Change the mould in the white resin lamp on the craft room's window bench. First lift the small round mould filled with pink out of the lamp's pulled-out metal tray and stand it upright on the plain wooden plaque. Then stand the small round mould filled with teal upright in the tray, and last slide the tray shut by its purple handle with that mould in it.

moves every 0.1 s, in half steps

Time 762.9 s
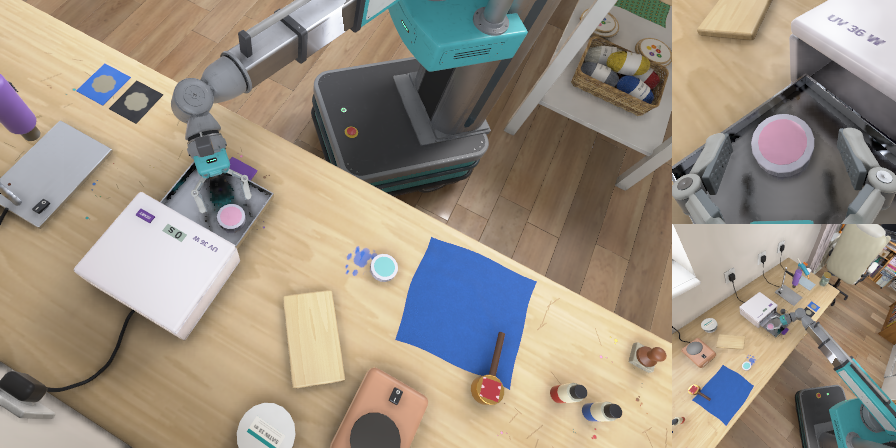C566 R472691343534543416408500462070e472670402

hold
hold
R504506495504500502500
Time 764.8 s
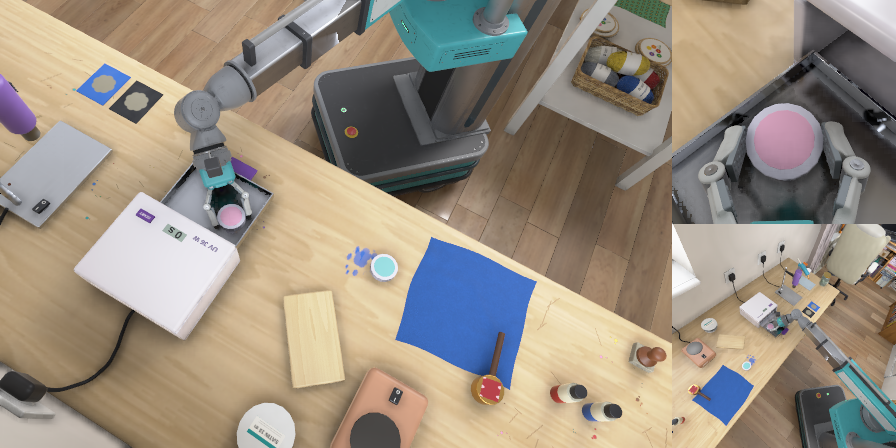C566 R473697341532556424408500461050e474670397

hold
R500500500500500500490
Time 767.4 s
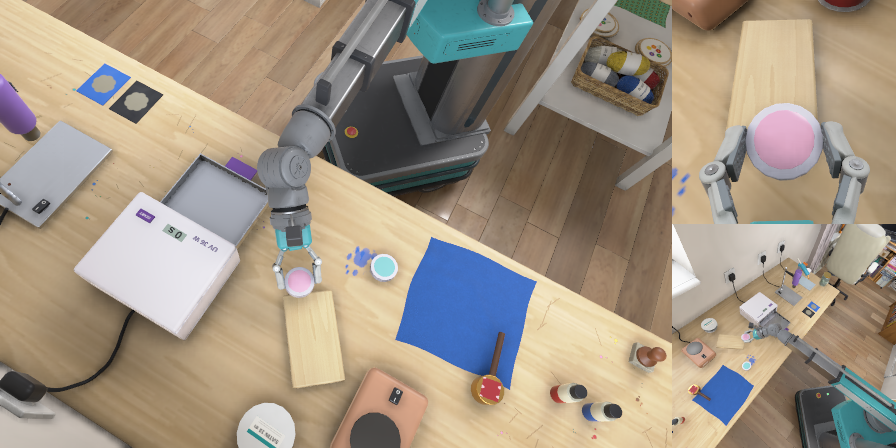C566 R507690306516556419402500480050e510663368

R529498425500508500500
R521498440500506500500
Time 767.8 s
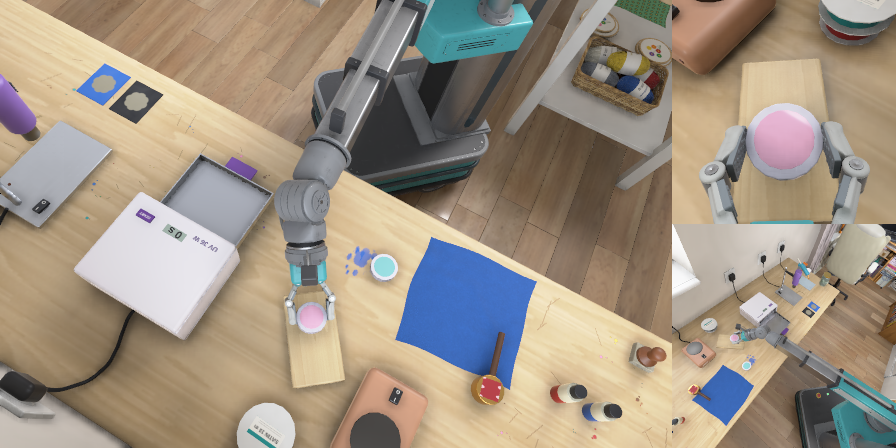C566 R512690292512556418401500486050e515663356

R506498487
hold
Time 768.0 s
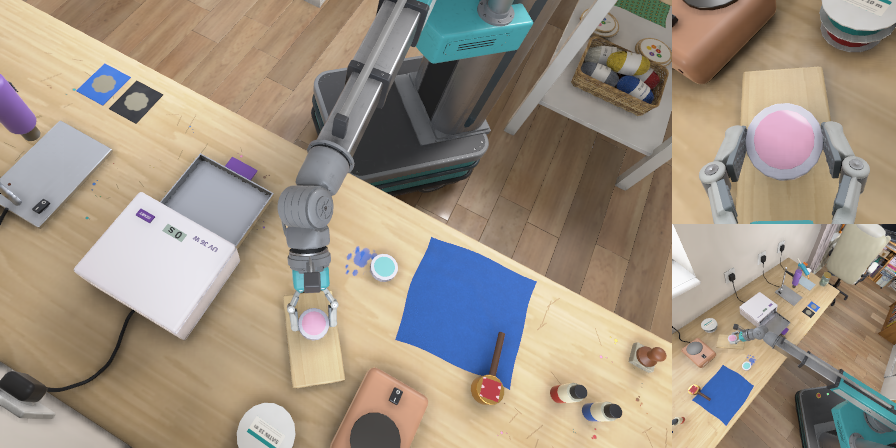C566 R513690291511556418401500486050e516663354

hold
hold
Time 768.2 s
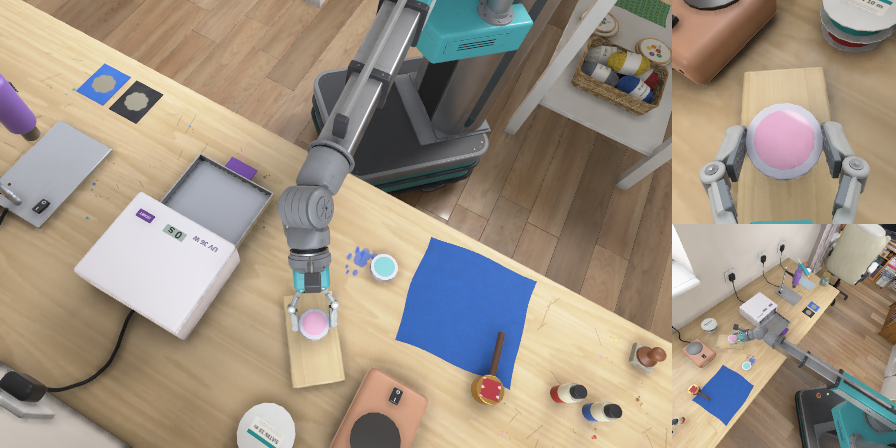C566 R513690291511556418401500486050e516663354

R500500500
R500510500e500510500
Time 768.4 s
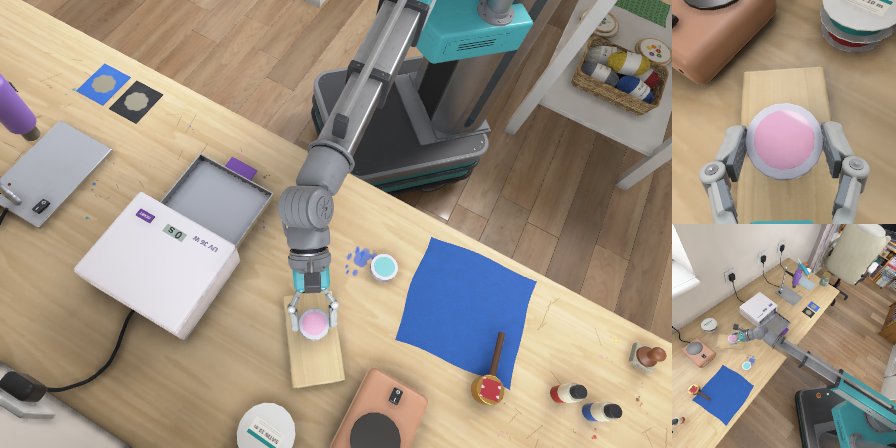C566 R513690291511556418401500486050e516663354

R500526500e500526500
R500538500e500538500
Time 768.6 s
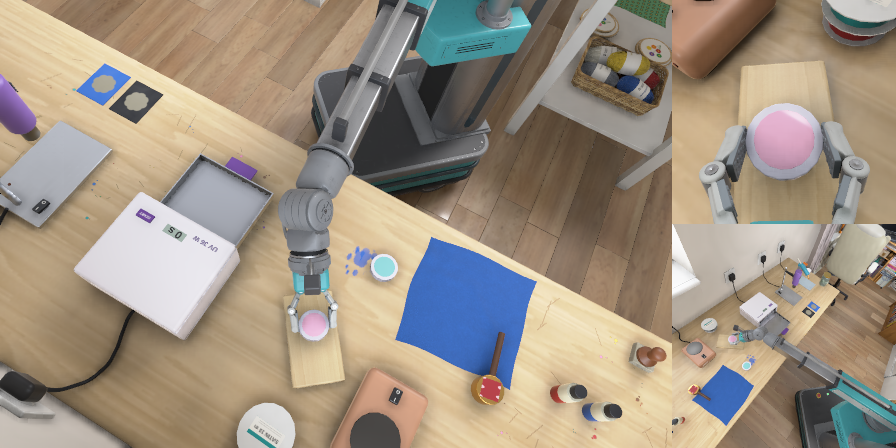C566 R513694291511556418401500486050e516665354

R500540500e500542500
R500530500e500532500
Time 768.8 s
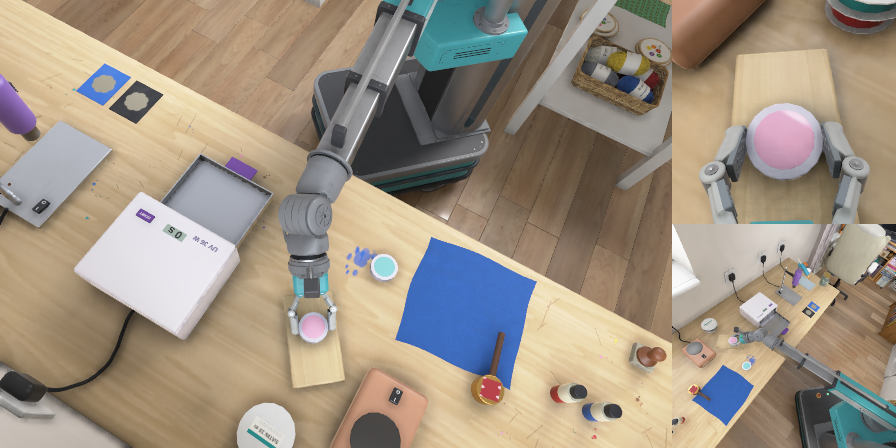C566 R513698291511556418401500486050e516670354

R500514500e500516500
hold
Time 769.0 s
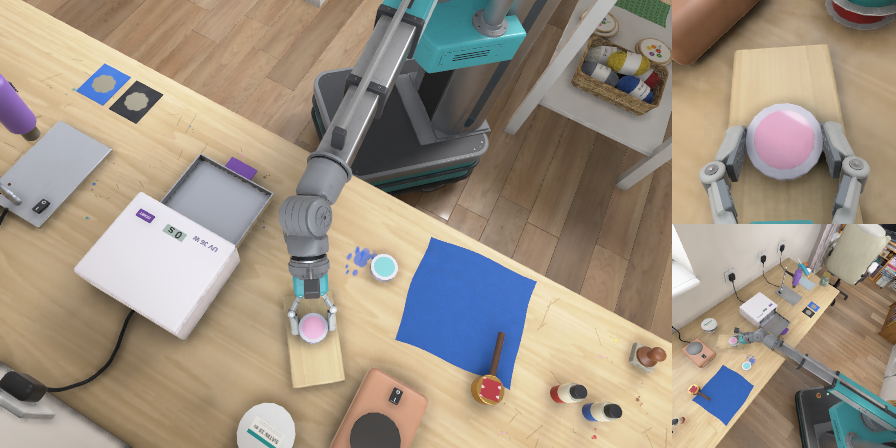C566 R513699291511556418401500486050e516672354

hold
R500502500502500499520
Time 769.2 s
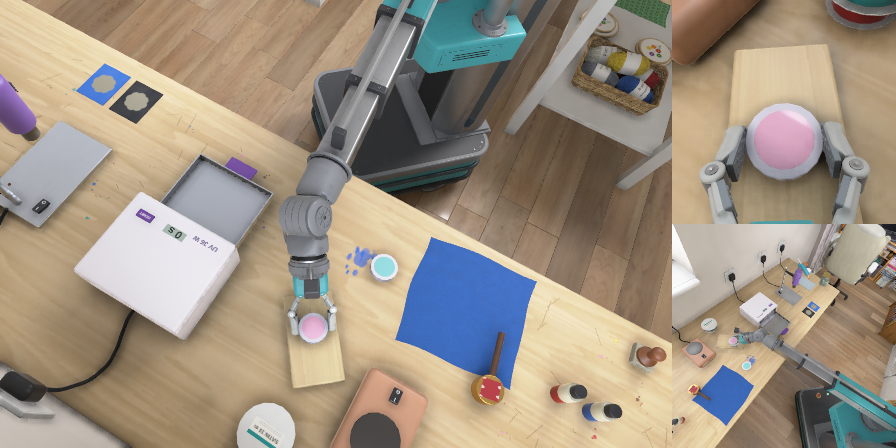C566 R513699291511556418401500486050e516672354

R500500500499500498500
R498492501493500497500
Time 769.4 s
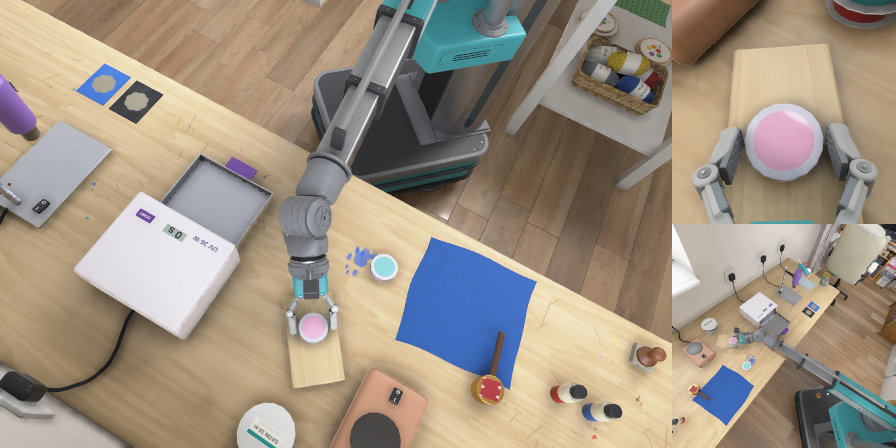C566 R513699291512555417401500486059e516672354

R501482506487500499500
R513472518482500497500
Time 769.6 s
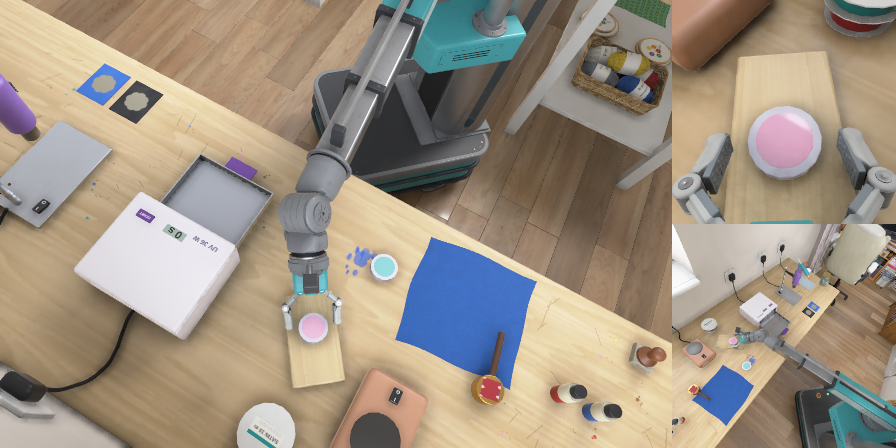C566 R513696292512551415401500486070e516672355

R530470533479500497500
R551480551
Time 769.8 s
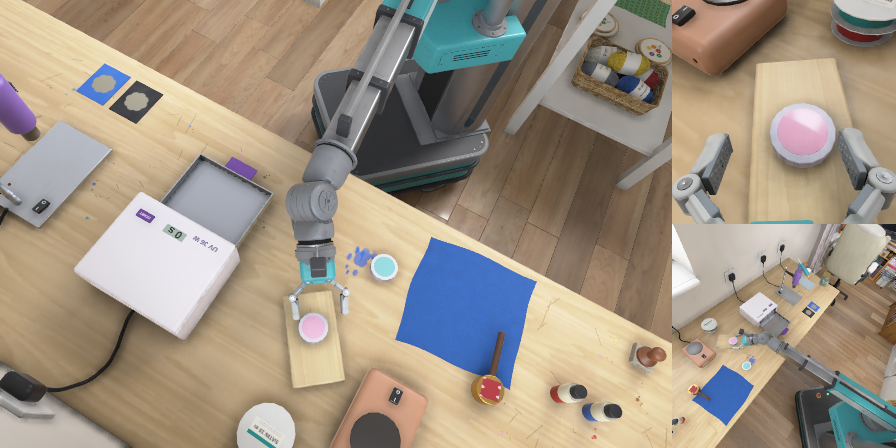C566 R517694296513544411401501486070e518672361

R568494564
R576502568503500501500
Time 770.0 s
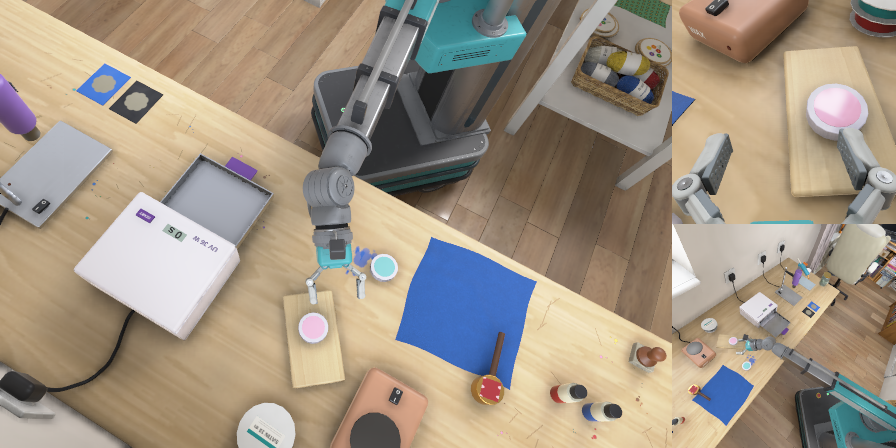C566 R525693303513544411401501486070e525672368

R574506569
R569506565504500500500
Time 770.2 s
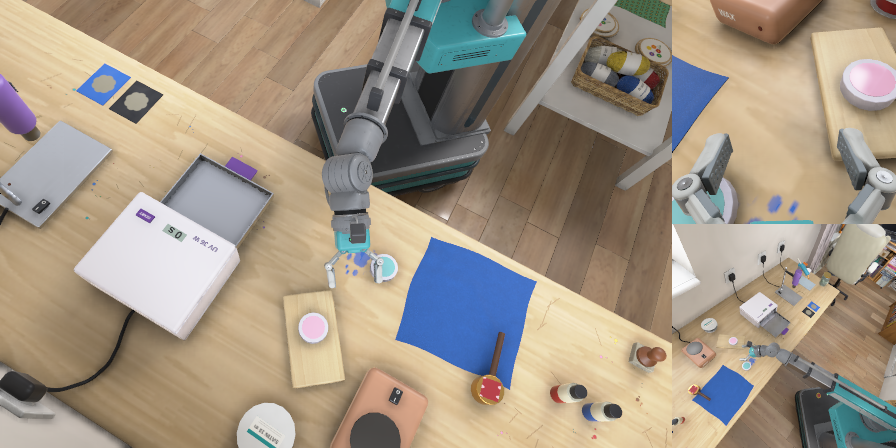C566 R533694311512546412401501486070e533672375

R567506562504498500500
R556506552
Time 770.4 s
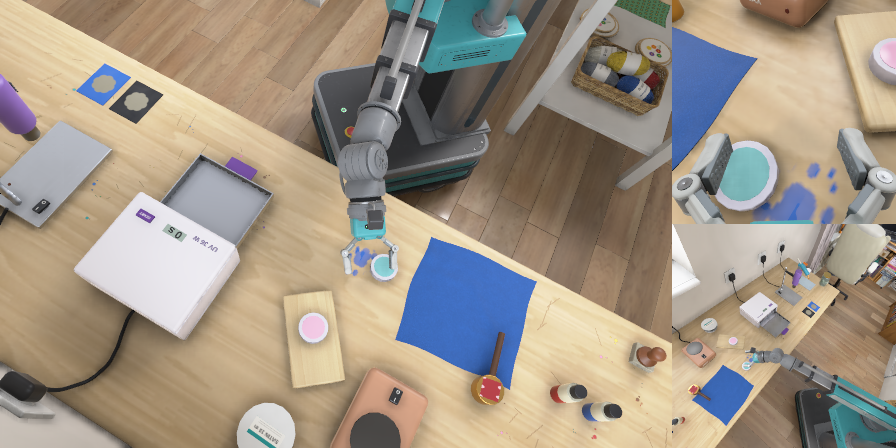C566 R539695317513547413401501486070e539672382

R545506542503500501500
R532504529503500501500
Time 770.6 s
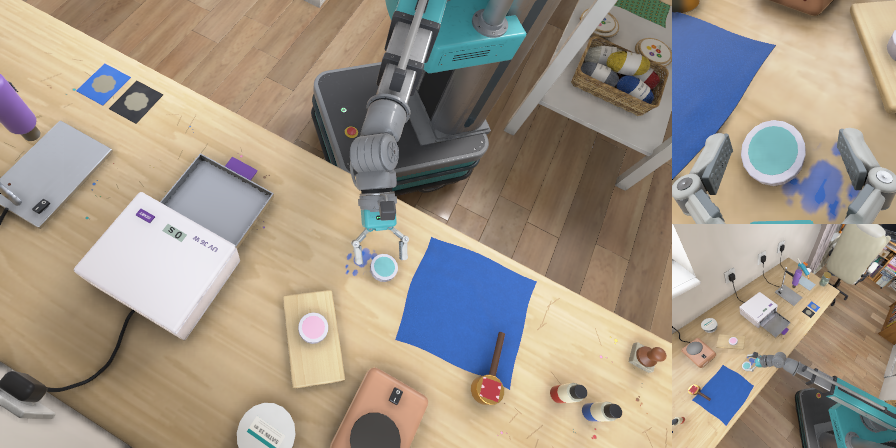C566 R544695321512548413401501486070e544672387

R522502519
R511502510
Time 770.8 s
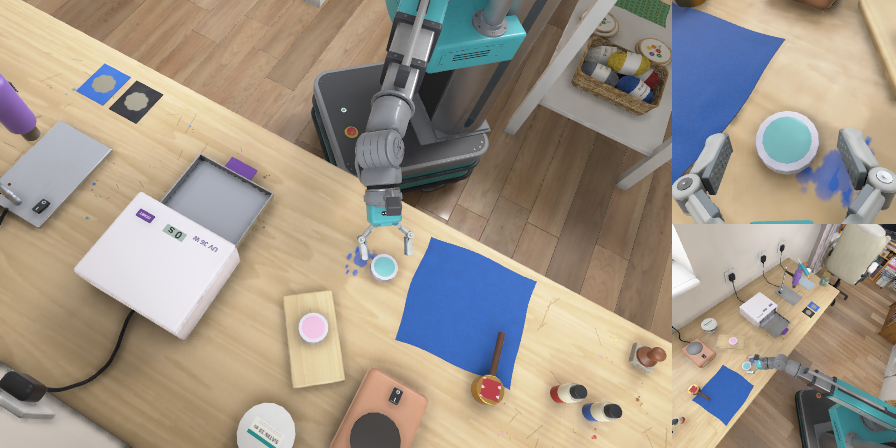C566 R546695323513548413401501486070e546672389

hold
hold
hold
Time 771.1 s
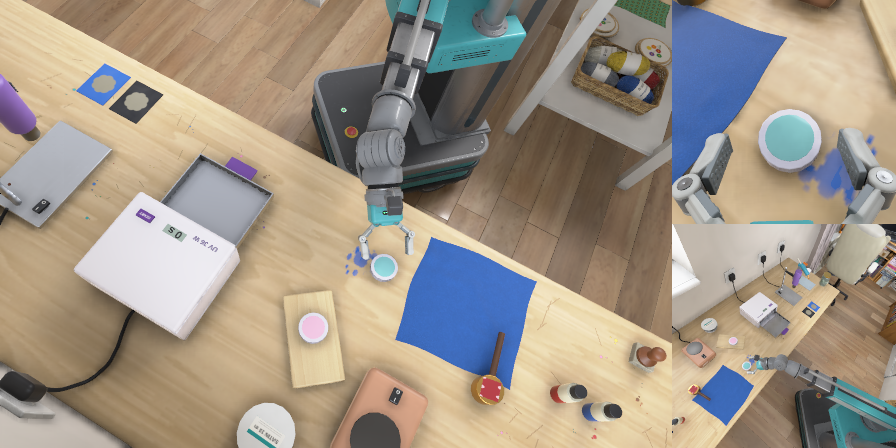C566 R546695323513548413401501486070e546672389

R498506489506500501500
R497514480509500504500
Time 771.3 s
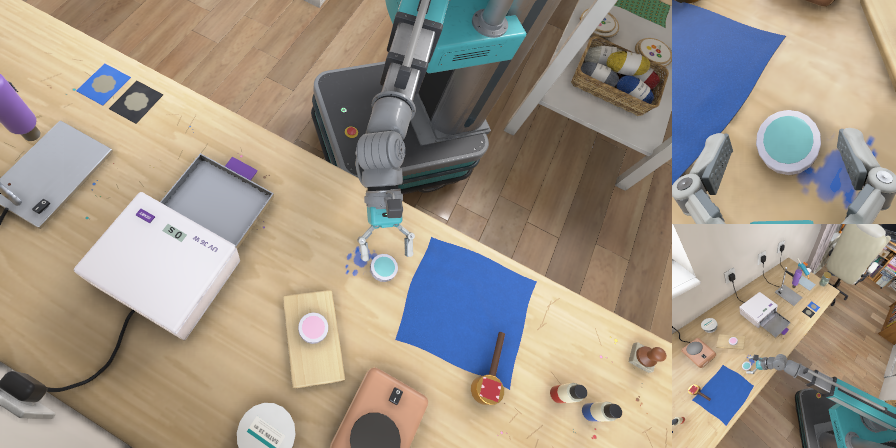C566 R546696322512551415401500486070e546672388

R498520482514498503500
R499522491515498502500
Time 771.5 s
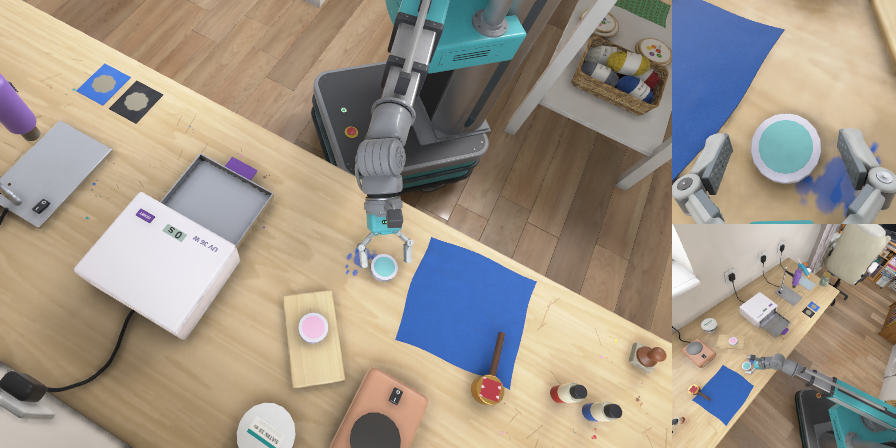C566 R546698320512555417401500485070e546672385

R501520497514500500500
R500516500511500503500
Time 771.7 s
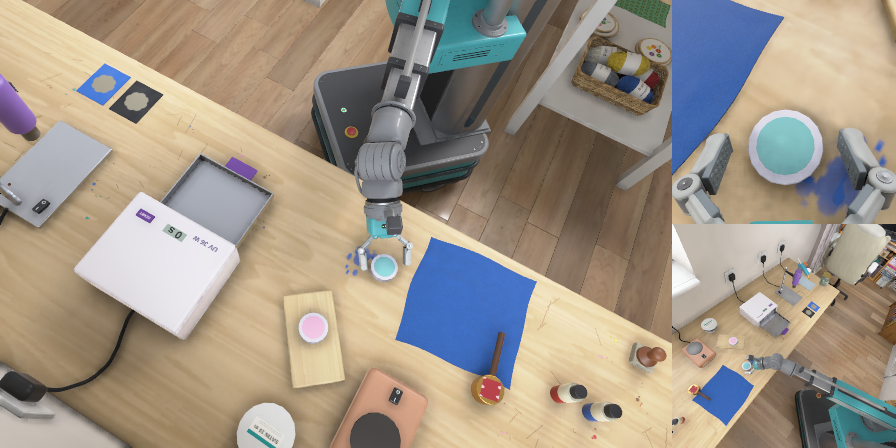C566 R546700320512559420401500485070e546672383

R498512501508500502500
R500508500507500500500
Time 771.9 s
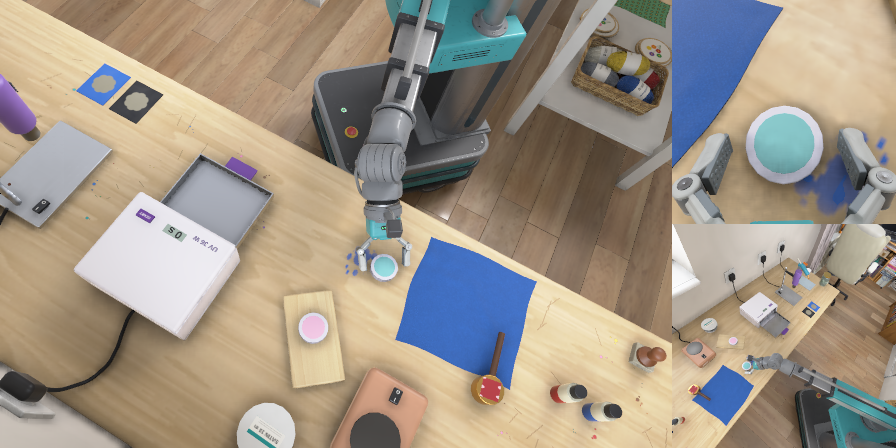C566 R545702320512562422401500485070e546672382

R500504500
hold
R500500500
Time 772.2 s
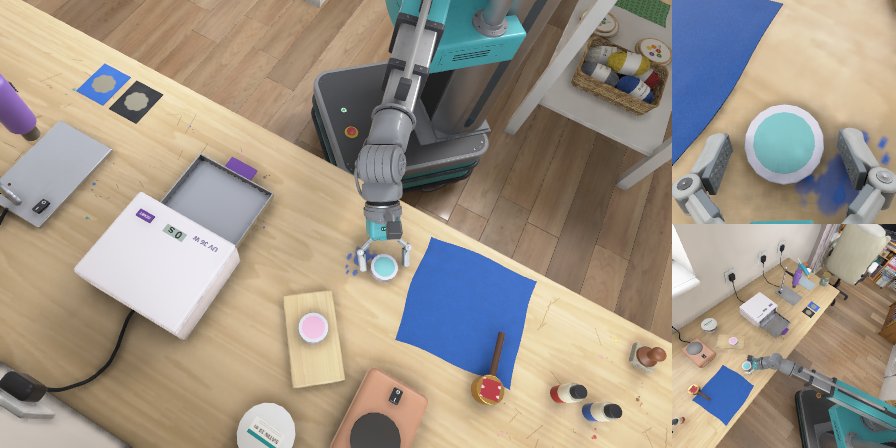C566 R545702320512562423401500485070e546672382

R500500500500500500475
hold
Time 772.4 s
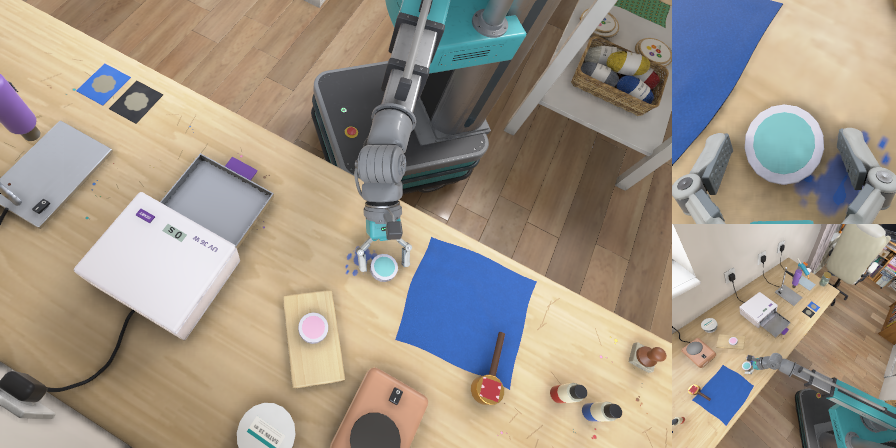C566 R545702320512562423401500485069e546672382

hold
hold
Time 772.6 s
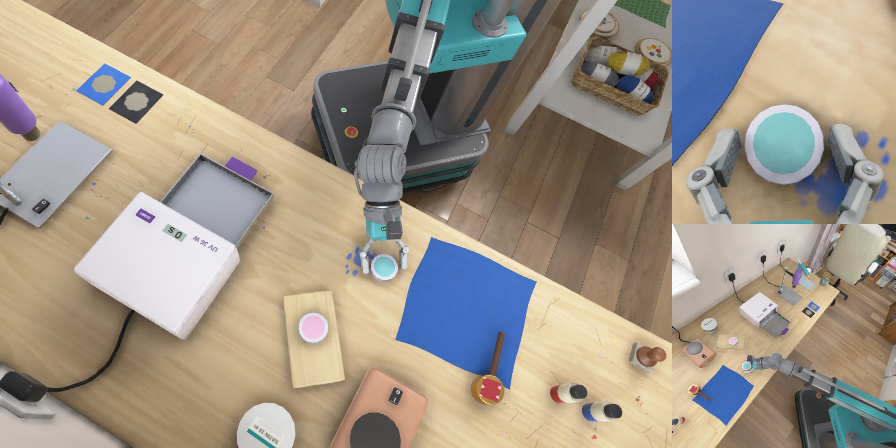C566 R545702320512562423401500485056e546672382

hold
hold
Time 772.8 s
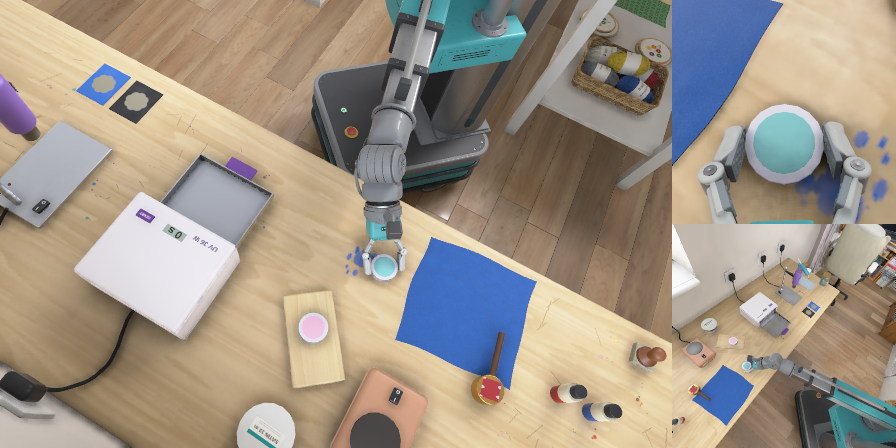C566 R545702320512562423401500485051e546672382

hold
hold
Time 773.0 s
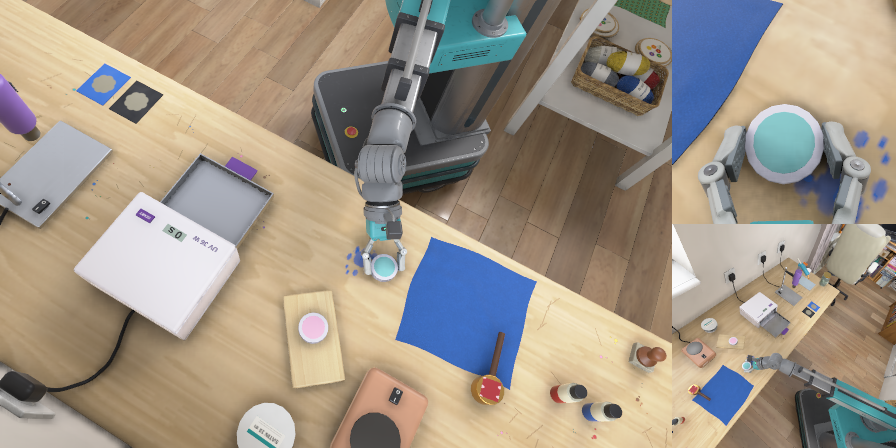C566 R545702320512562423401500485051e546672382

R500500500500500500490
hold
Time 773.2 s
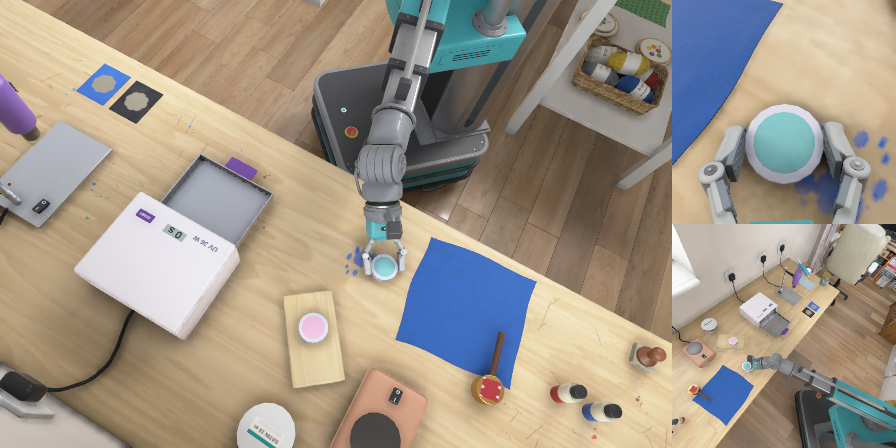C566 R545702320512562423401500485051e546672382

hold
hold
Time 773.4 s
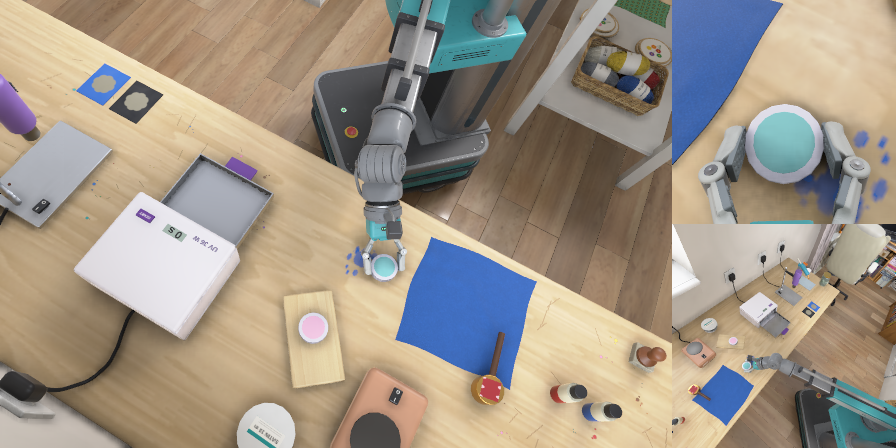C566 R545702320512562423401500485050e546672382

hold
R500496500
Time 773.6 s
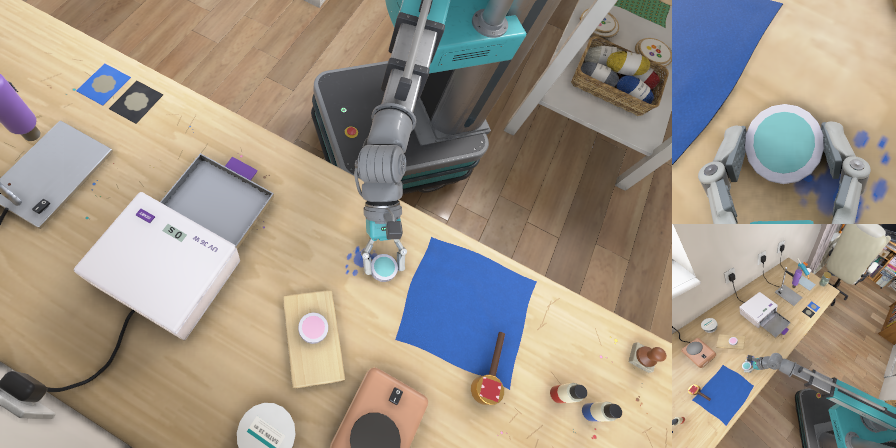C566 R545702320512562423401500485050e546672382

R500482500e502482499
R500464500e500466500
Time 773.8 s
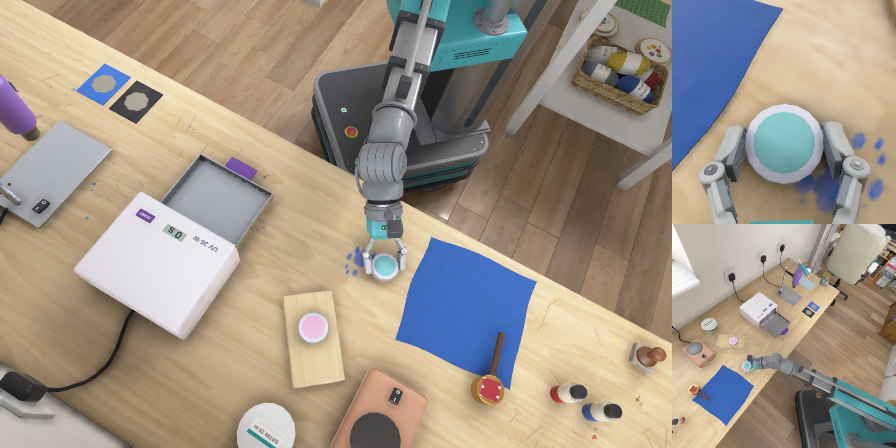C566 R545700320512562423401500485050e546670382

R500454500e501456502
R500452500e500454500
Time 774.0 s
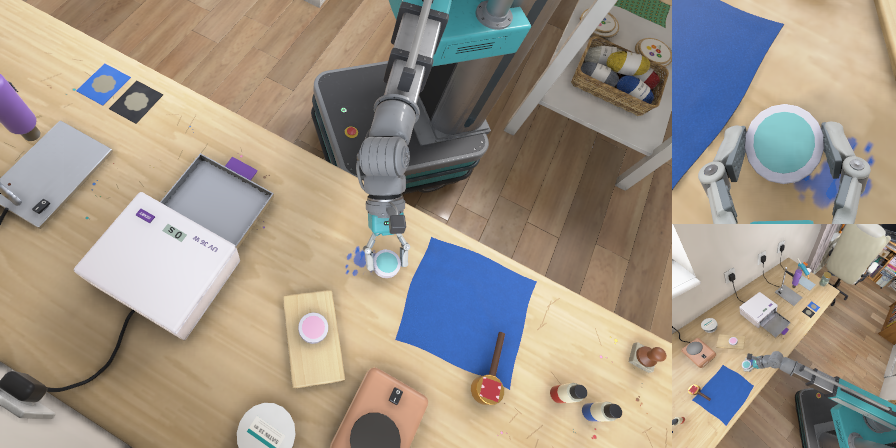C566 R545694320512562423401500485050e546665382

R500460500e500462500
R500478500e500478500
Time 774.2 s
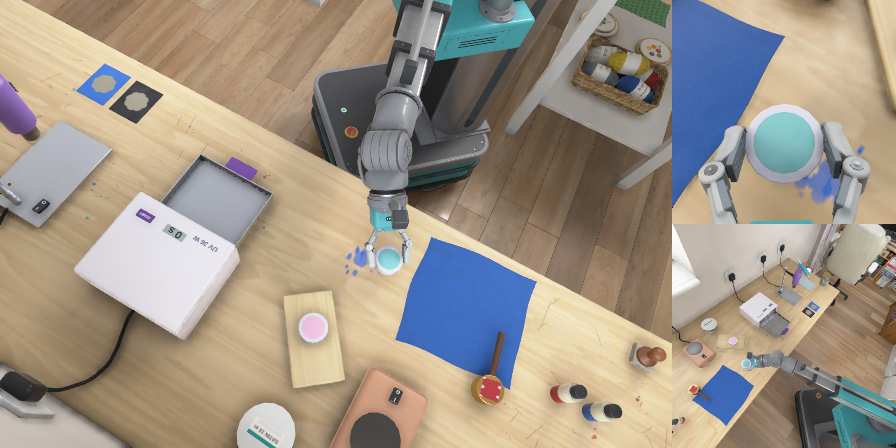C566 R545691320512562423401500485050e546661382

hold
R500500500
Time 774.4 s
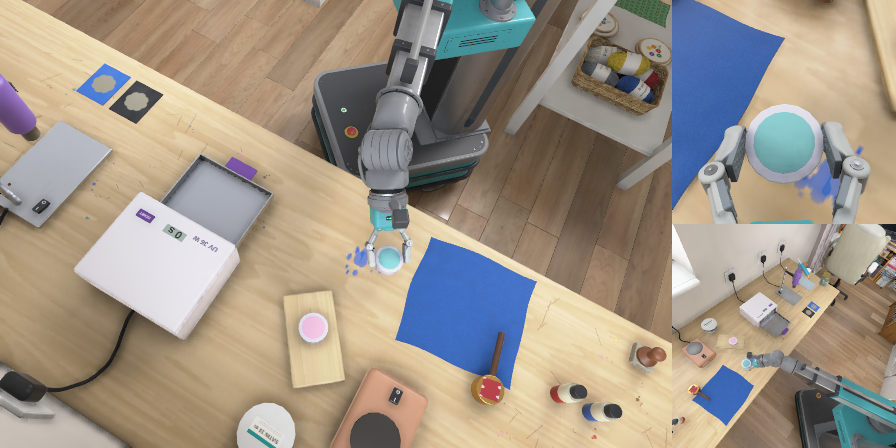C566 R545690320512562423401500485050e546660382

hold
hold
R484500505500504500500
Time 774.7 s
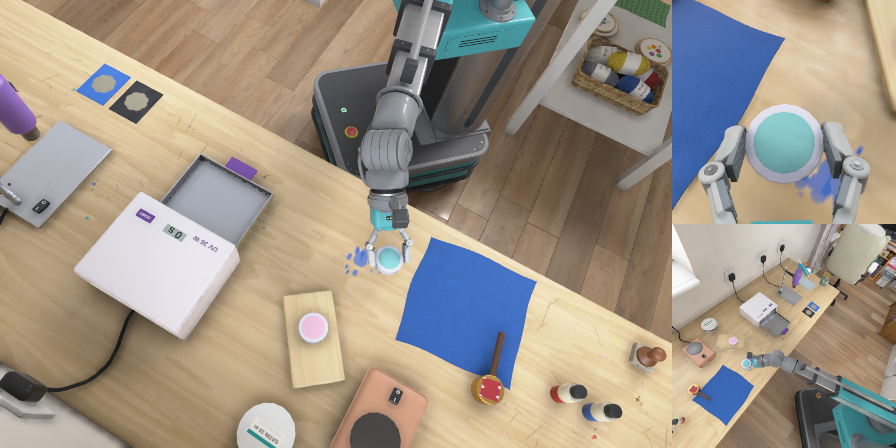C566 R545690320512562423401500485050e546660382

R462500512500508500500
R437498520500514500500
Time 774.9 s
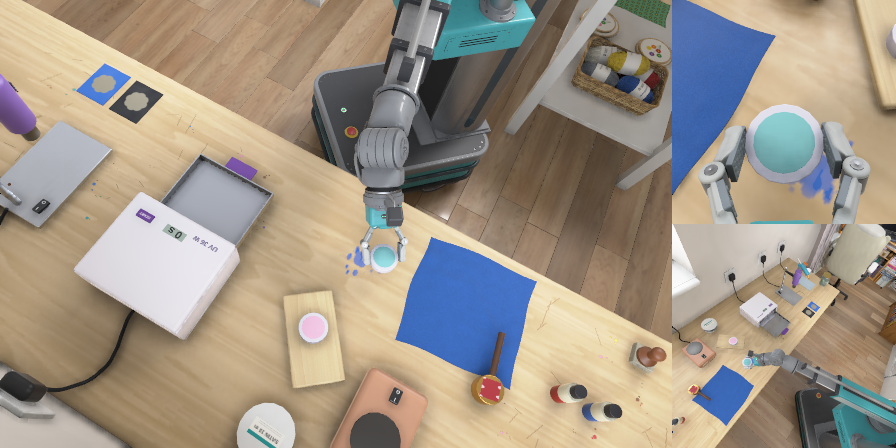C566 R542690321510562422401500488050e544660383

R419498525500520500500
R403500530501524502500
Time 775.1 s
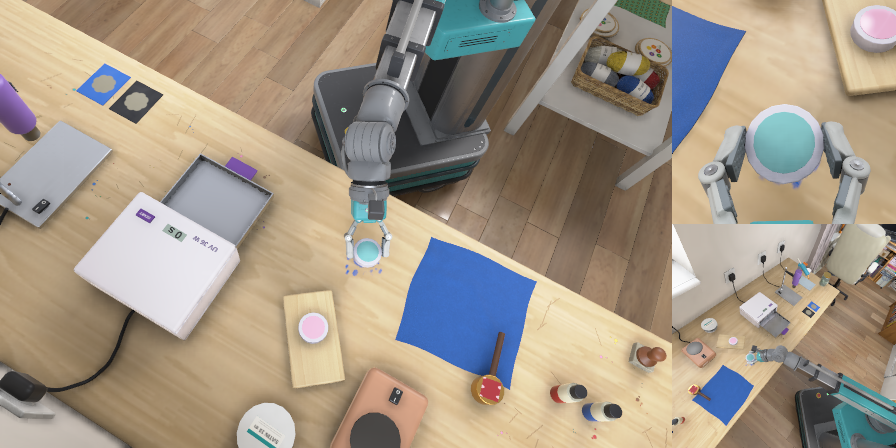C566 R533690324504562422400500495050e539660385

R395500532501524502500
R392498535500524500500
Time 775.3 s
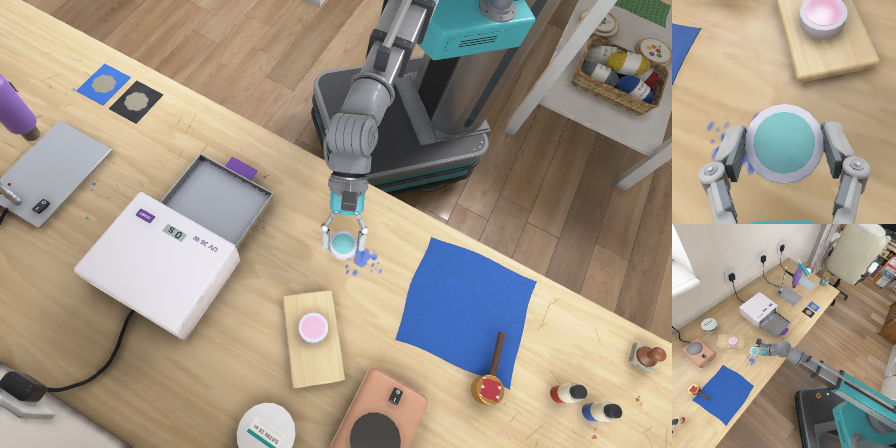C566 R522690327497562422400500503050e532660388

R392498535500526500500
R392500535501526502500
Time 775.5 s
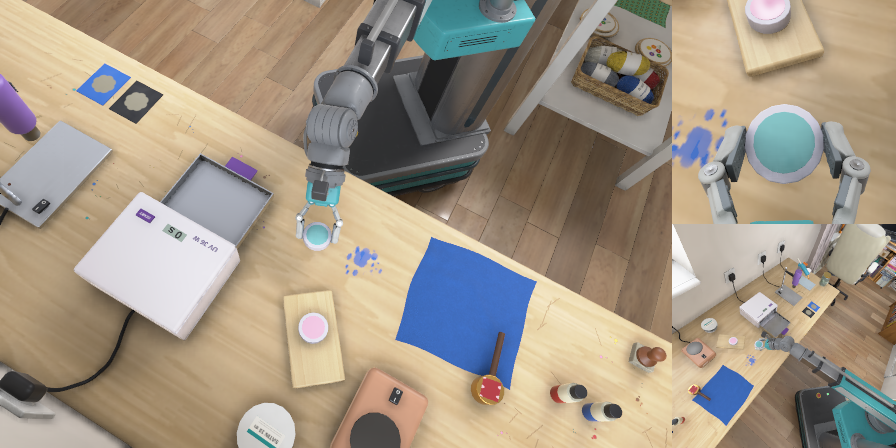C566 R510690331490562422401500513050e525660391

R392500535501526502500
R392500535500526500500
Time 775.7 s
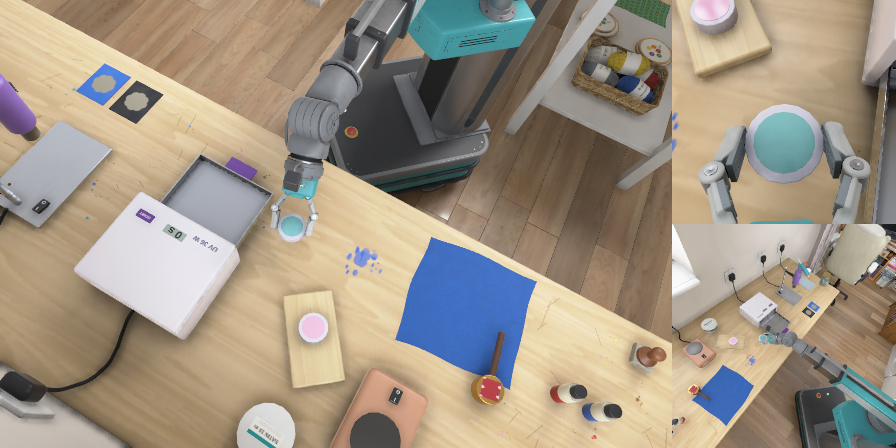C566 R499690335483562424402500522050e518660394

R392498535500526500500
R395500532500524500500
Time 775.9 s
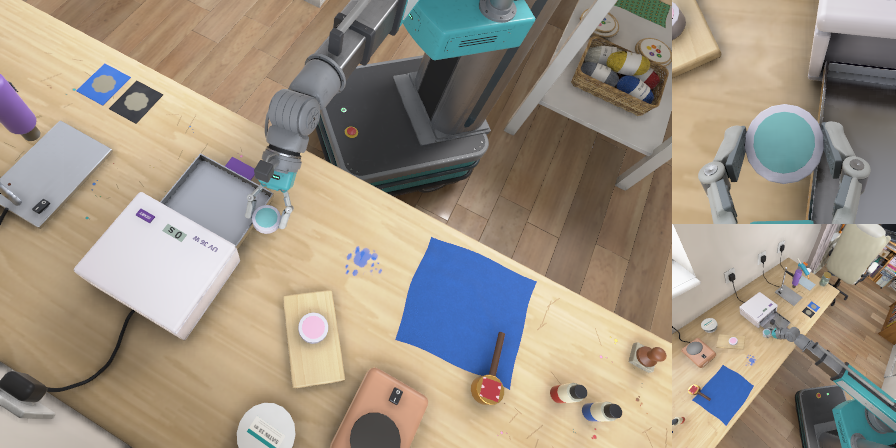C566 R487690338476562425405500531050e511660396

R400500532501524502500
R412500529501522502500
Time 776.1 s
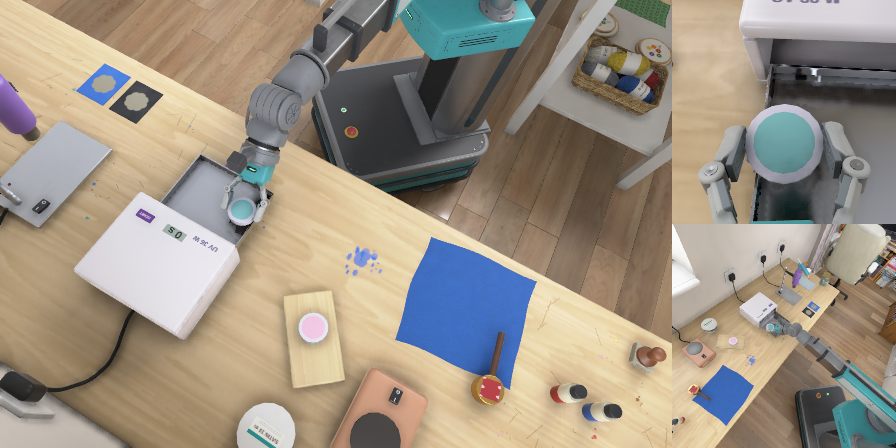C566 R476690342470562428408500539050e504660398

R428498524500518500500
R448498516500512500500
